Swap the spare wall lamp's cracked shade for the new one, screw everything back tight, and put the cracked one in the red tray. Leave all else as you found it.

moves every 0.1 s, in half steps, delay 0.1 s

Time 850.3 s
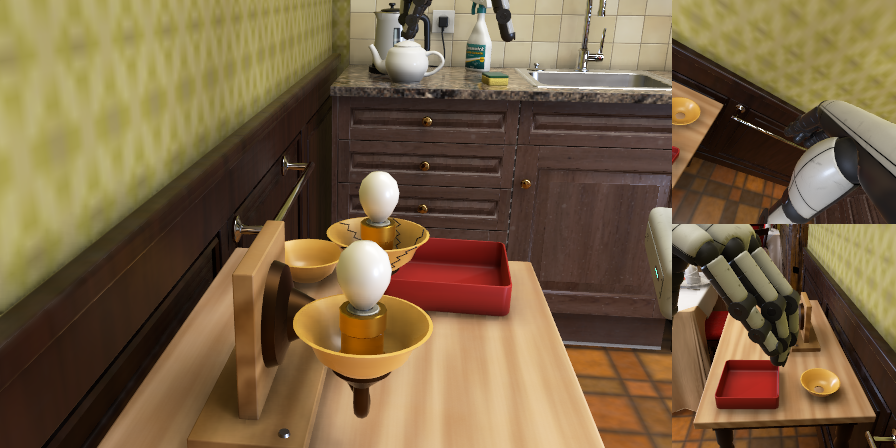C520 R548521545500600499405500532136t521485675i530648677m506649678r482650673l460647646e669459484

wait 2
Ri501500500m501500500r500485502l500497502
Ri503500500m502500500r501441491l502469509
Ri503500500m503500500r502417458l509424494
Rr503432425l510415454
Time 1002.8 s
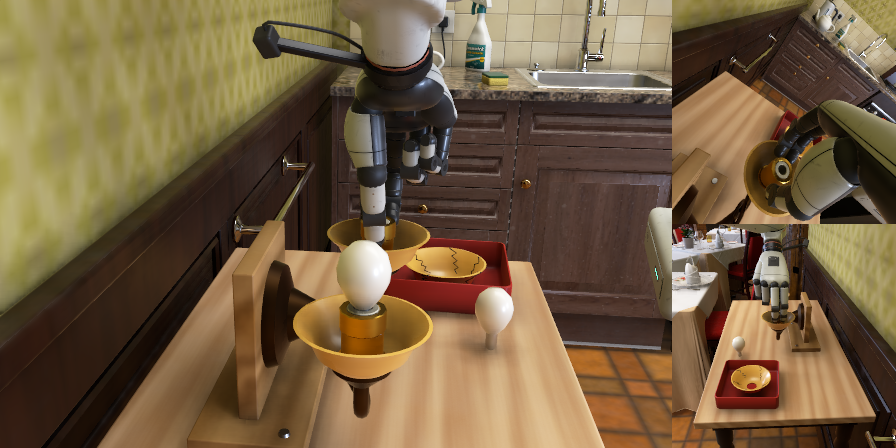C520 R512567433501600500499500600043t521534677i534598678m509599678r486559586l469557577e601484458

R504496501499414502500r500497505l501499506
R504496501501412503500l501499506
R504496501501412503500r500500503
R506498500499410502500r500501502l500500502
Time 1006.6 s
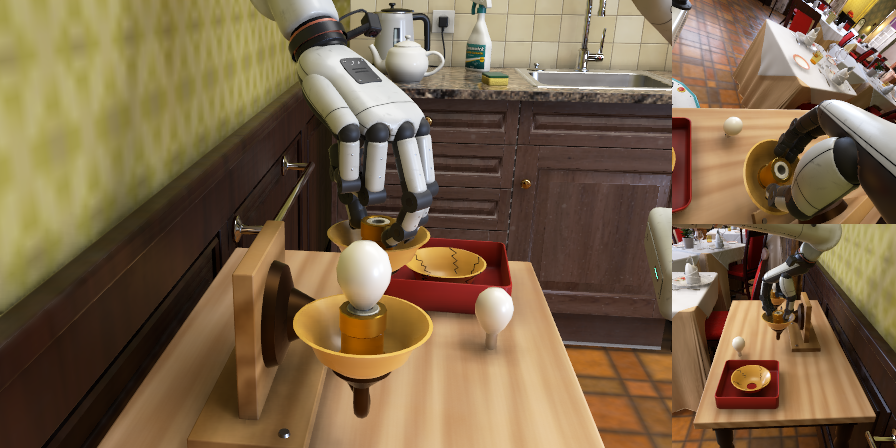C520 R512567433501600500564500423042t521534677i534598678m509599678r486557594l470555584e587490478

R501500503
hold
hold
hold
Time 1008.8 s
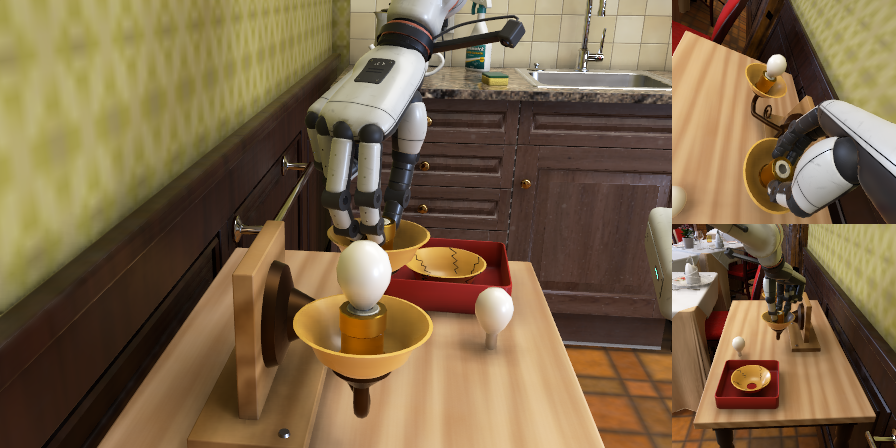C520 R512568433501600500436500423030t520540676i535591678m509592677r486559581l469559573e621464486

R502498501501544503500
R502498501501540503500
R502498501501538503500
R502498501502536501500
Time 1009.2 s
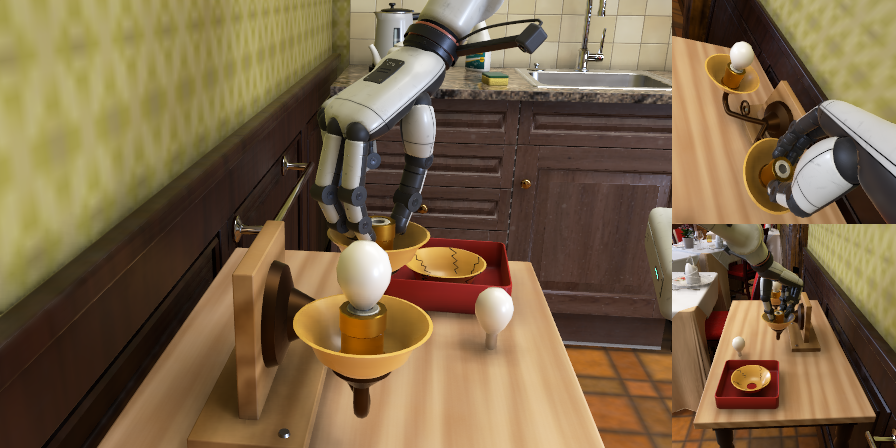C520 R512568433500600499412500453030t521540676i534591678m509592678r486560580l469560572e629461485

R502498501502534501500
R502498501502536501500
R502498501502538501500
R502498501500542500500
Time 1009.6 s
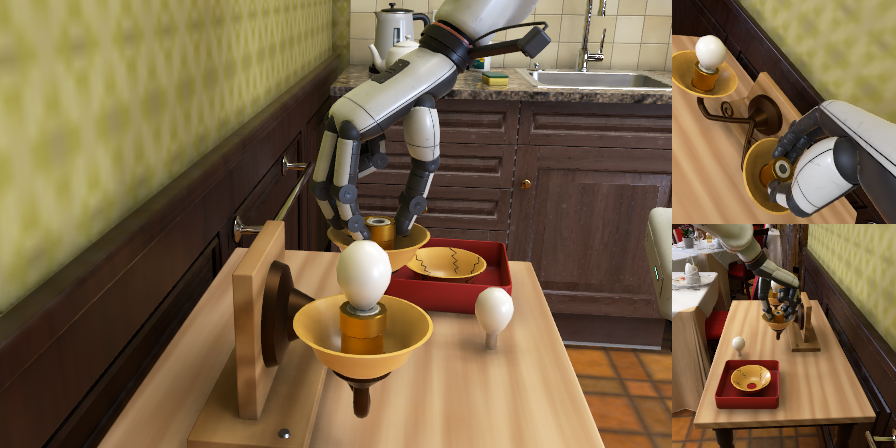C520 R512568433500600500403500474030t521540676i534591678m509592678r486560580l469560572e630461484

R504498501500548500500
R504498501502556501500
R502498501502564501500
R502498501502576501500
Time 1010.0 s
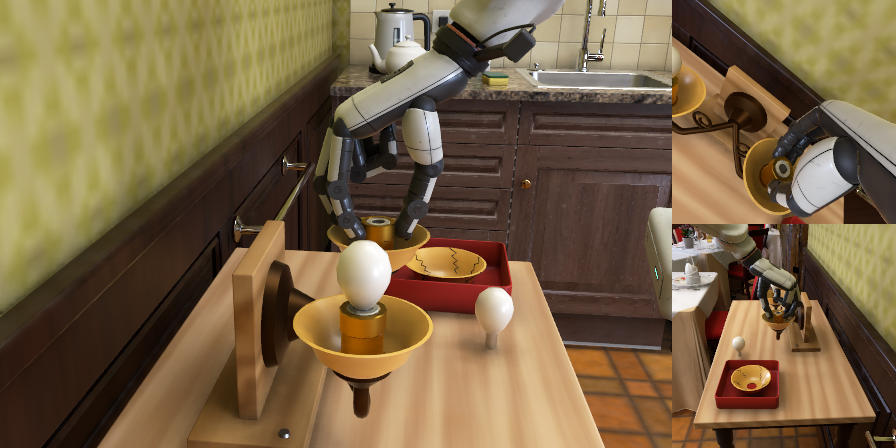C520 R512568433500600499401500510030t520540676i534591678m509592678r486560580l469560572e629462481

R501496503502588501500
R499496502500594500500
R499496502501592498500
R499496502501592498500
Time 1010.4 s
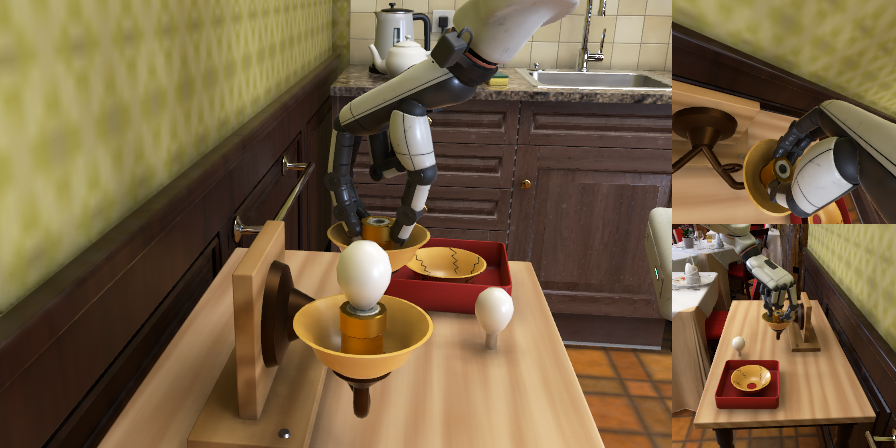C520 R512568433499600499425500566030t521540676i534591678m509592678r486560580l469560572e621467471

R501496503501590498500
R501496503501588498500
R501496503499586497500
R501496503499584497500
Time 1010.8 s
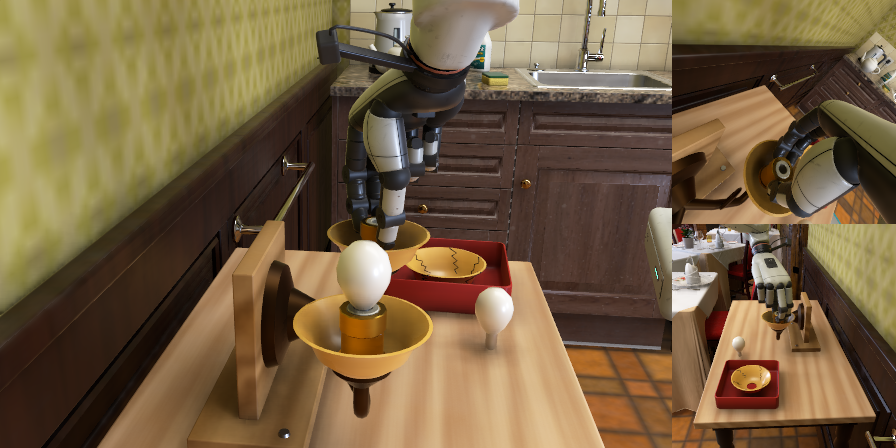C520 R512568433499600500483500599030t520540676i534591678m509592678r486560580l469560572e606479460

R501496503499576497500
R501496503499560497500
R503496503498544499500
R503496503498524499500
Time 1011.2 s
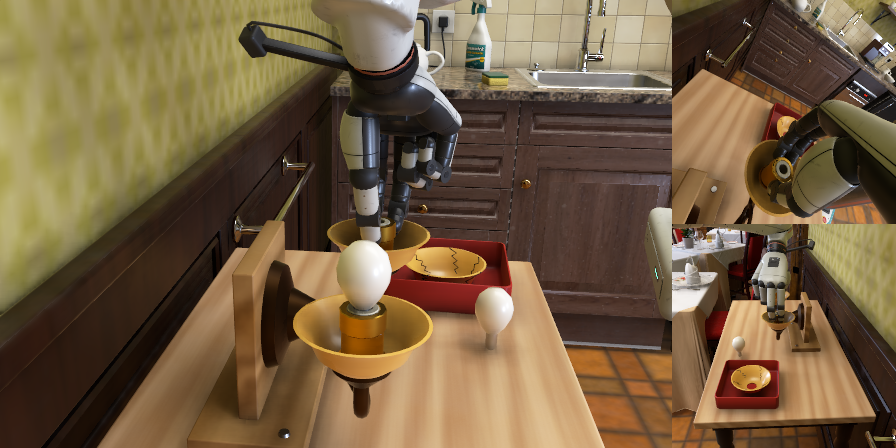C520 R512568433499600501537499593030t520540676i534591678m509592678r486560580l469560572e592495455

Rt506522494r500501499
hold
hold
Rt503515497i499492498m500494498
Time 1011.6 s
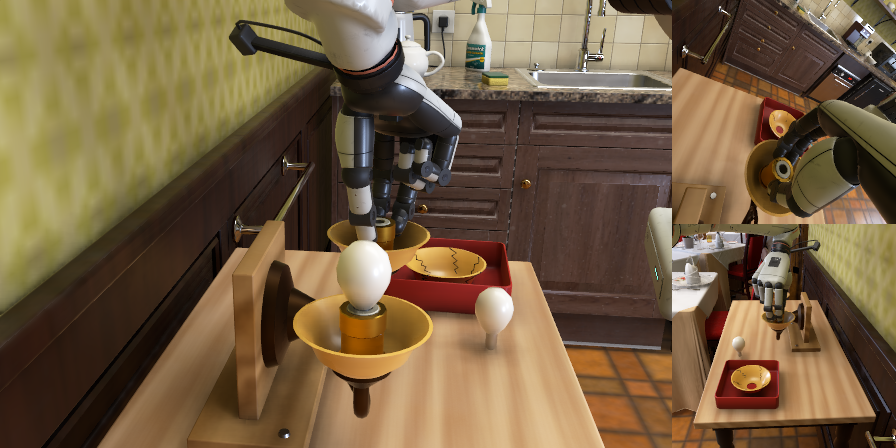C520 R512568433499600501547499588030t520540676i534591678m509592678r486561579l469560572e590498455

Rt500503499i500498499m500499499
R501496503498498499500t500499500i500501500m500501500
R502496501498496499500t500499500i500502500m500502500
R504496501498482499500t500499500i500502500m500502500
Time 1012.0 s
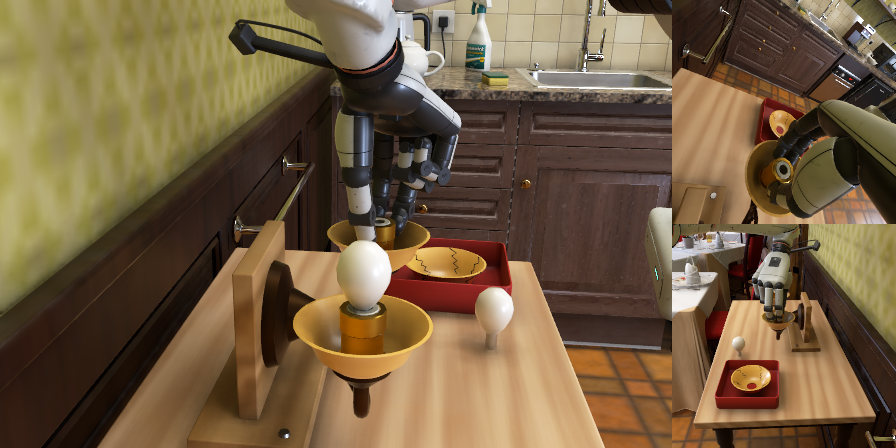C520 R511568433499600501546500589033t520538676i534592678m508594678r486561579l469560572e590498455

R504498501498464499500t500498500i500503500m500502500
R504496500500446500500t501496500i500506500m500504500r500499502l500499502
R504496500500432500500r500495505l501496504
R506496500500424500500t501498500r500497508l500498505
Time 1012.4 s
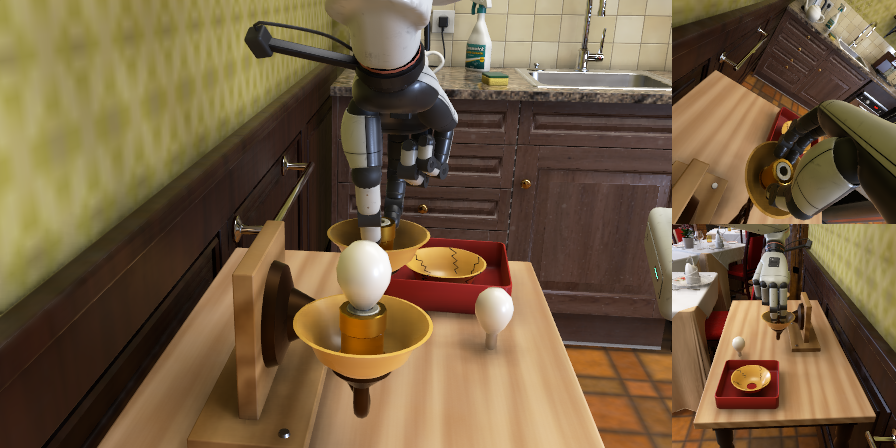C520 R511568433500600500517500599041t520534677i534597678m508597678r486560581l469559573e595491456

R506498500500420500500t501501500r500499505l501498508
R505498498500416500500r500500504l501499506
R505498498500414500500r500500503l501499505
R504496500500414500500r500500503
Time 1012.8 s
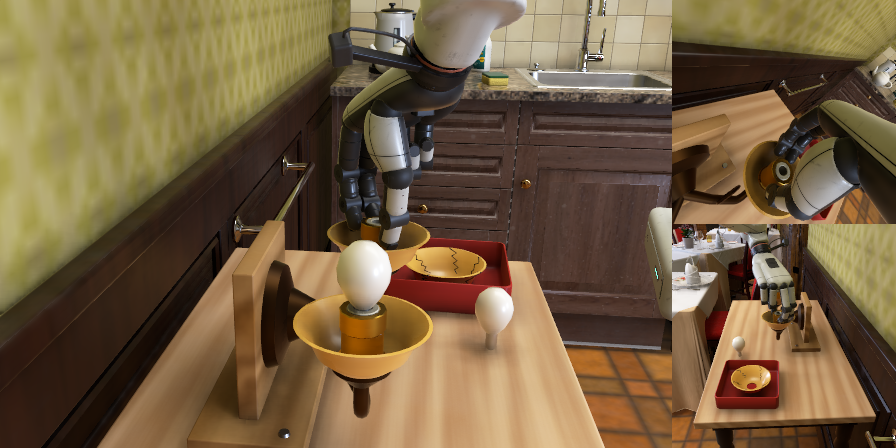C520 R511568433501600500457500590043t521534677i534599678m508598678r486557588l469556582e609476462

R506496502499416502500r500500503l501500502
R506498502499416502500r500500503
R506498500497414501500r500500503
R504498501498420499500
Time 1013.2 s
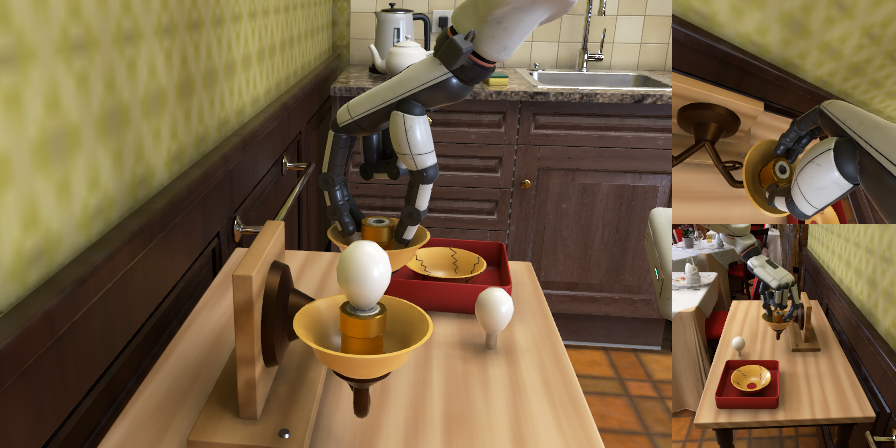C520 R512568433500600501412500547043t521535677i534599678m508599678r486557592l470556584e623466473

R504498501498428499500
R503498503497436501500
R503498503497444501500
R500498504497454501500
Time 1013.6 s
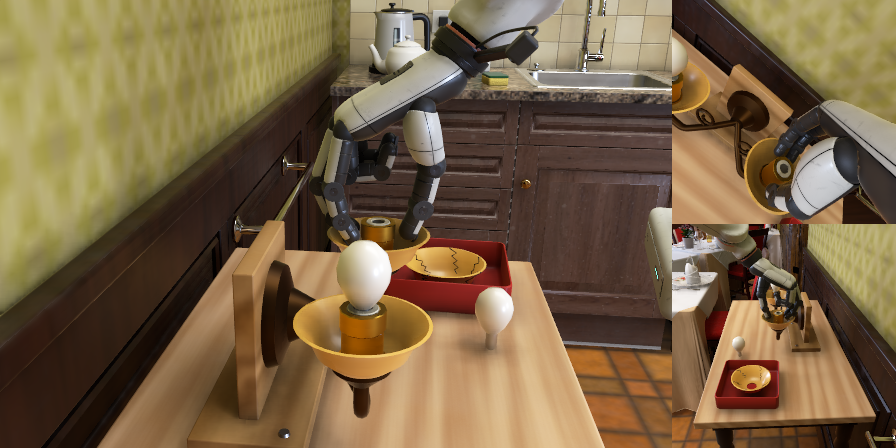C520 R512568433501600501400501496043t521535677i534599678m508599678r486557593l470556584e629462481

R499498504497460501500
R500496504497464501500
R500496504498468499500
R501498503498468499500
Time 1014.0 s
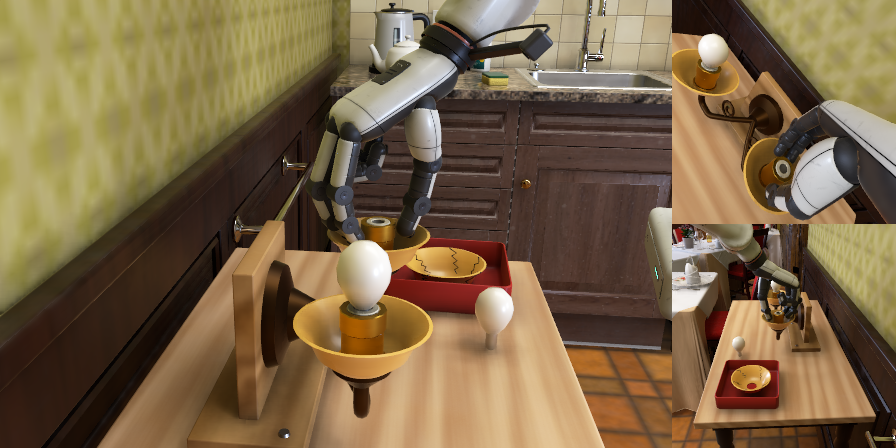C520 R512568433500600501407500464043t521535677i534599678m508599678r486557593l470556584e630461484

R499498502498466499500
R501498503498464499500
R501498503498462499500
R502498501498458499500
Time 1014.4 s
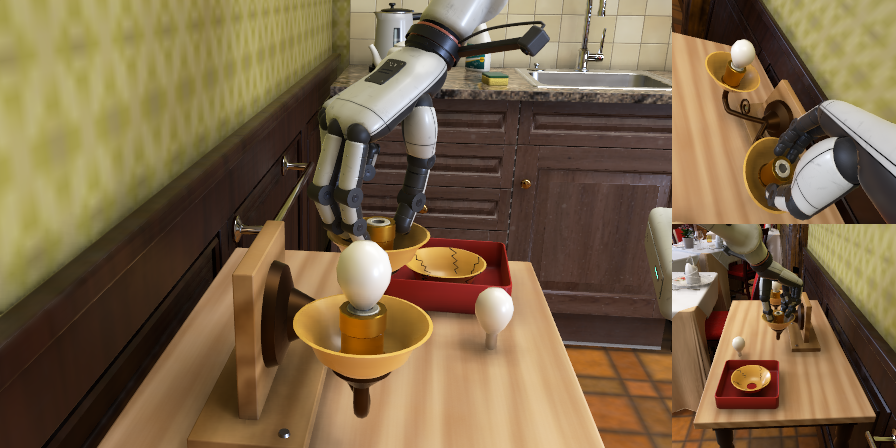C520 R512568433500600501418500443043t521535677i534599678m508599678r486557593l470556584e628462485

R502498501498452499500
R500498500498446499500
R500498500499440497500
R502498501499440497500
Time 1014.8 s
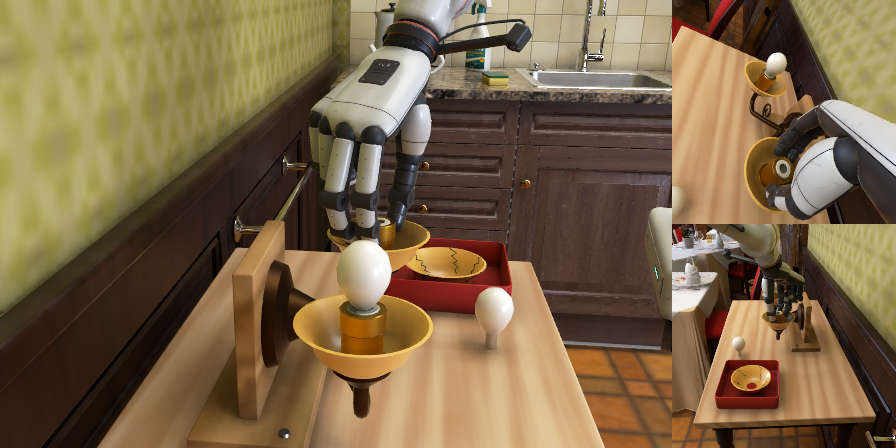C520 R512568433499600501444501417043t521535677i534599678m508599678r486557593l470556584e622464486

R501498503497444497500
R501496503496460499500
hold
hold
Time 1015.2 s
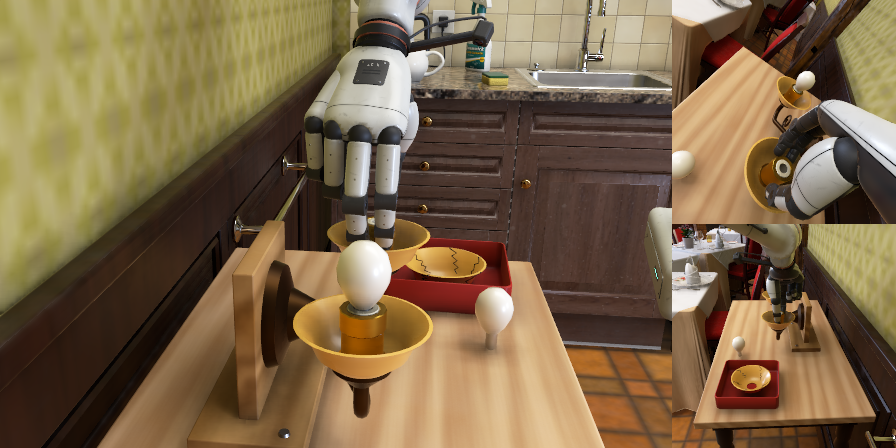C520 R512568433499600500476500403043t521535677i534599678m508599678r486557593l470556584e612468486

hold
Ri500499500m500499500
Rt500505500i500494500m500495500
hold
Rt500505500i500494500m501495500
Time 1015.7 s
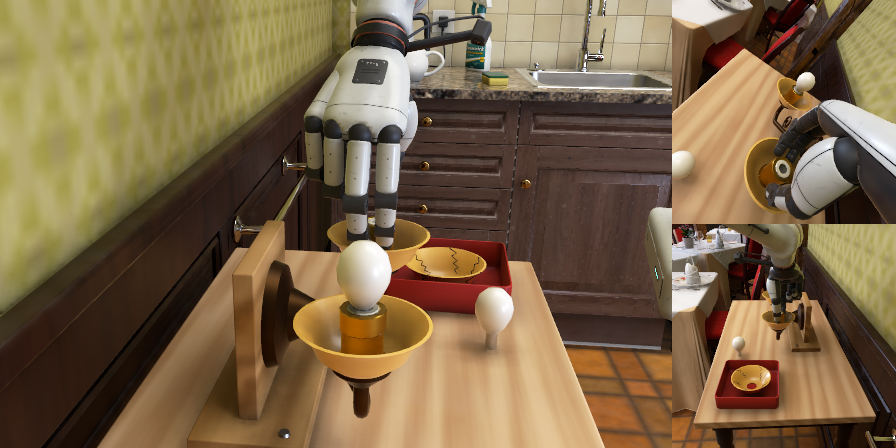C520 R512568433500600500476500403040t521536677i534597678m508597678r486557593l470556584e611469486

Rt500499500i499497500m501495500
Rt500504499i499497499m500498499
R502500501500506500500t501513497i499494498m499495498r500500497l500500498
R502498501500524500500t502521494i499490497m499492496r500500496l500500496
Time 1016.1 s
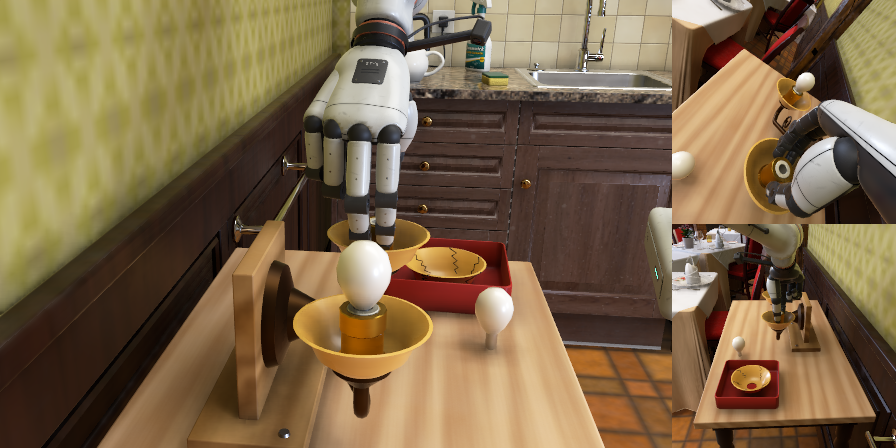C520 R512568433500600500475500403033t521538677i534593678m509593678r486557593l470556584e611469486

R502498501500544500500t502523494i498489497m500490496r500500496l501501496
R502498501500556500500t502523494i498489497r500500496l501501496
R502496501501562503500r500500496l501501497
R502496501501558503500r500501496l500501497
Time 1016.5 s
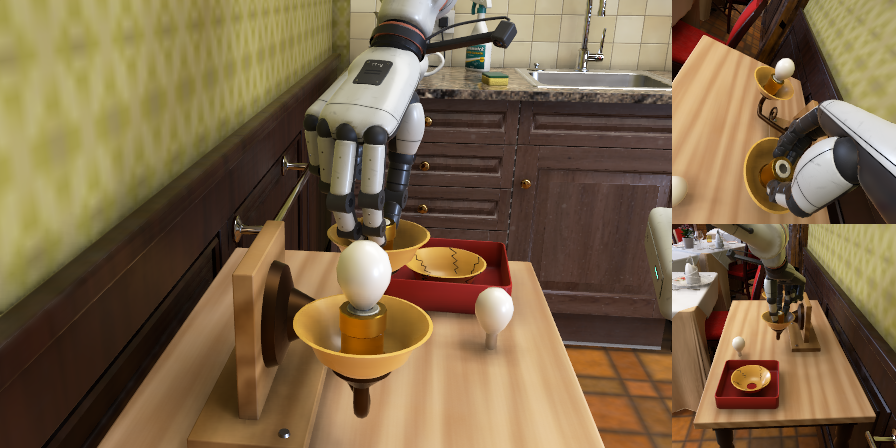C520 R512568433501600500444501417031t522540676i534592678m509592677r486557588l470557579e618465486

R502498501501552503500r500501496l500501497
R502498501501546503500
R502498501501540503500r499501496l500501497
R502498501501536503500
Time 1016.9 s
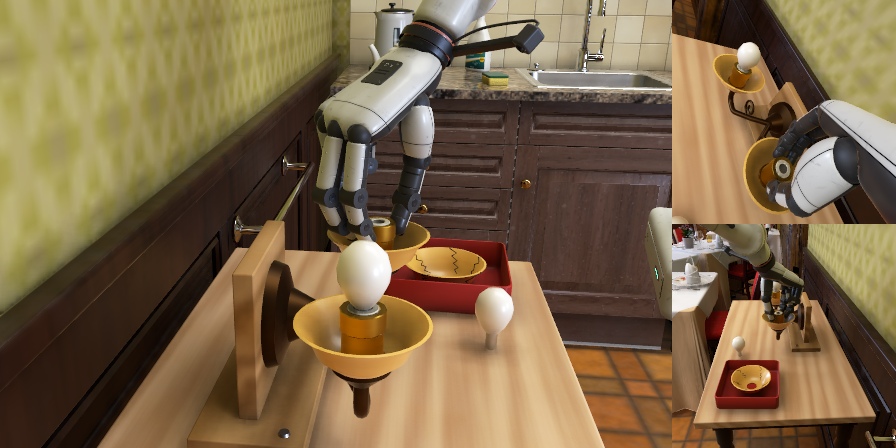C520 R512568433501600500415501447031t522540676i534592678m509592677r486558583l470558575e627462485

R502498501502536501500
R502498501502534501500r500502498l500501498
R502498501502534501500
R502496501501536503500
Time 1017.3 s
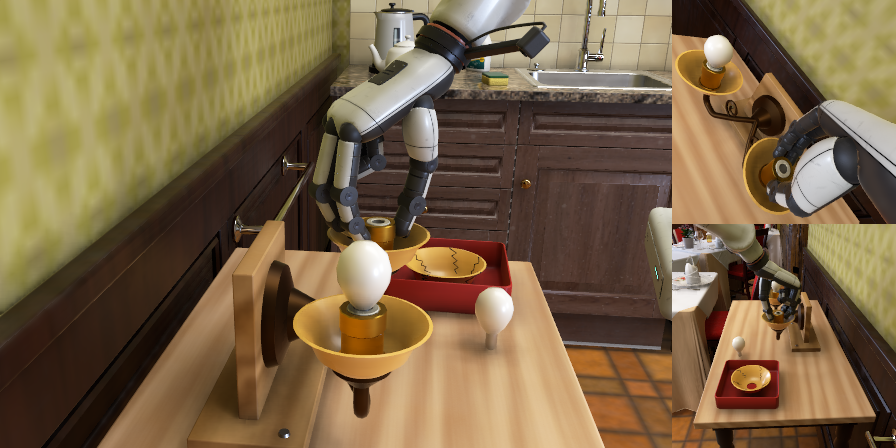C520 R512568433501600500404501471031t522540676i534592678m509592677r486560580l469559572e630461484

R502496501500540500500
R503498499500546500500
R503496499502552501500
R502496501502564501500
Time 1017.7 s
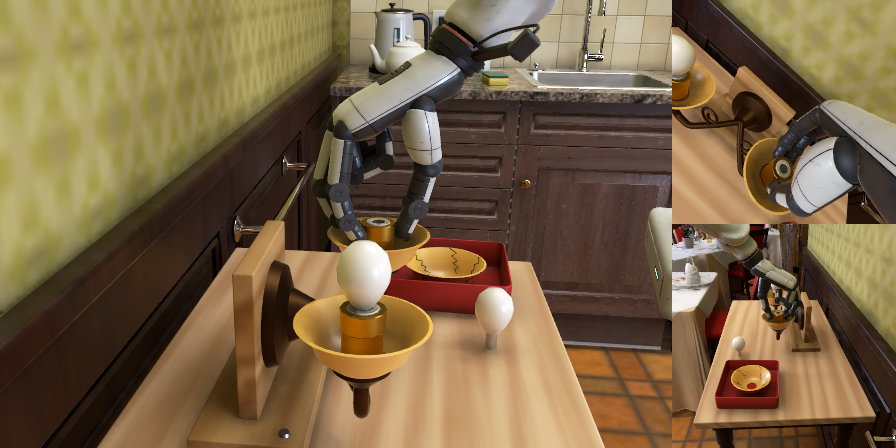C520 R512568433501600499400501499031t521540676i534592678m509592678r486560580l469560572e630461482

R502496501502580501500
R502496501502580501500
R500496500502566501500
R499496502503550499500
